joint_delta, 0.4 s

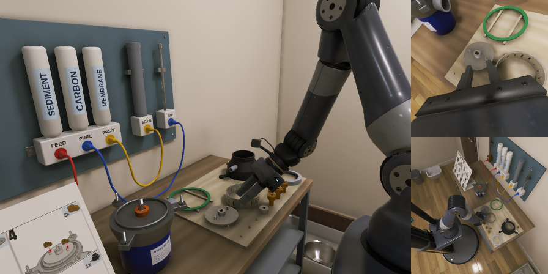R joints 20 36 123 -87 -42 -151, 441 16 73, 52 52 -68, 71 -70 1, 34. Torso joints 485. Base. Camera 100 582 457, 61 -73 -29, -77 -63 -4

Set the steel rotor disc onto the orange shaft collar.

R492503496507503501498 B500500500
